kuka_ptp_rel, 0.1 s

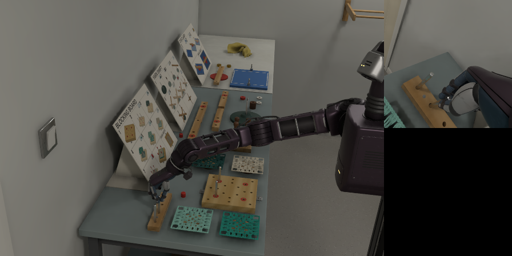R joints 69 8 -71 48 48 -54 28, 679 -7 78, 0 0 -100, 97 25 0, 0, tips 13 31 104, 20 43 106, 5 45 106, -8 34 54, -18 33 49. Torso joints 670. Base. Camera 380 1260 991, 14 -89 -44, -99 -16 3

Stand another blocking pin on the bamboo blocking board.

PTP_REL {A1 0.63, A2 0.58, A3 0.35, A4 1.29, A5 0.41, A6 -1.22, A7 -0.12}
GRIP(0.0)
SET_ring({ring_x 0.0, ring_y 0.0, ring_z -1.3})
SET_little({little_x -0.1, little_y 0.0, little_z -0.9})
